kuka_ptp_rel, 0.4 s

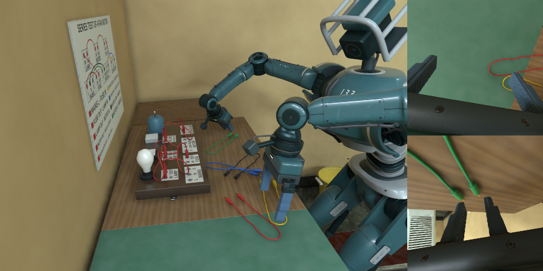R joints 110 48 -133 85 98 -103 -12, 411 -425 50, -47 -43 -77, 66 -75 1, 28. L joints -25 121 27 108 -69 71 -149, 443 358 174, 19 0 -98, 0 -100 0, 110. Torso joints 320. Base. Camera 641 956 595, -8 -92 -38, -99 10 -5

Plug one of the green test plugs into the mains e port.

R: PTP_REL {A1 -3.87, A2 2.28, A3 1.22, A4 3.11, A5 -6.43, A6 2.97, A7 -1.85}
L: PTP_REL {A1 0.04, A2 0.00, A3 0.00, A4 0.06, A5 -0.01, A6 0.01, A7 0.05}
